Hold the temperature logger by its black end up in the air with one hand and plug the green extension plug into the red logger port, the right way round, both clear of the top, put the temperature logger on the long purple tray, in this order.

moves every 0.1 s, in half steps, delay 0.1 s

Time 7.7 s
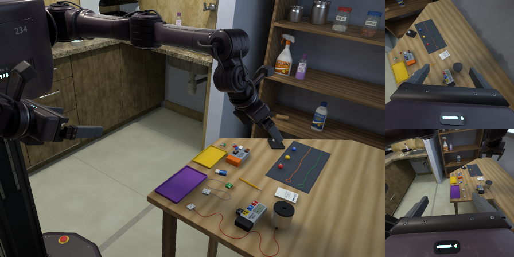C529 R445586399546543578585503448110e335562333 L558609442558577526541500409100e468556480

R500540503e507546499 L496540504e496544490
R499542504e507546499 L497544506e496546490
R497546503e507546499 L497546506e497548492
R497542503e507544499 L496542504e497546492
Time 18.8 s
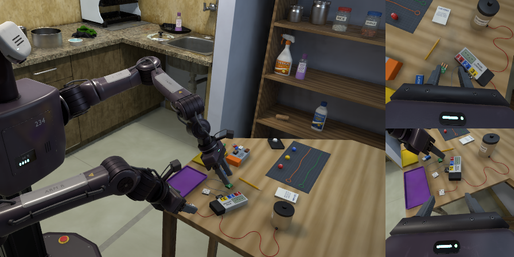C529 R509668435556569546561503421075e406622363 L541675473554582480467499406042e459607547

R568518537493514504500 L490498524497534494500
R561516532493512504500 L492498523497532494500
R551512525494510503500 L493496518497526494500
R538508518496508501500 L493496513499520496500
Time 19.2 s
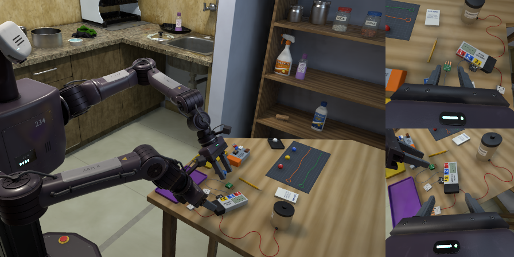C529 R522672442556573538555501416075e415621378 L540675478552579467447499415042e455611555

R525506511497506500500 L494496508500514497500e493518513
R517502508497504500500 L494496506499508499500
R510502504 L496500504499504499500
R503500503
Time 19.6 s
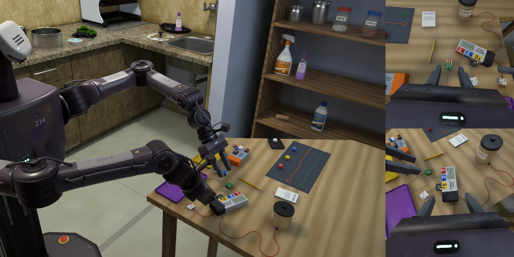C529 R528674445557575534552500414075e419620391 L539675480550578462439500420042e451615559

L497498500500502500500
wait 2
L497498500
hold
L496498499
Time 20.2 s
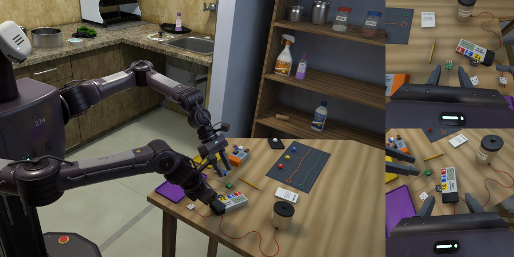C529 R529674445557574534552500414075e419620391 L539675480550578461439500421042e451615559

R494496497
L497496497
hold
hold
hold
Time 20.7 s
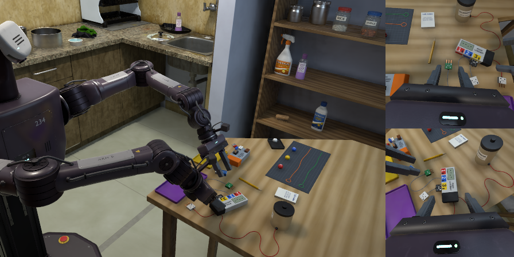C529 R529674445557574534552500414075e419620391 L539674480550578461439500421042e451615559

R499510501500500500496 L500510497500500500496
R504522504 L506522494
R509534508 L511534491
R510538507 L514538489501500499500
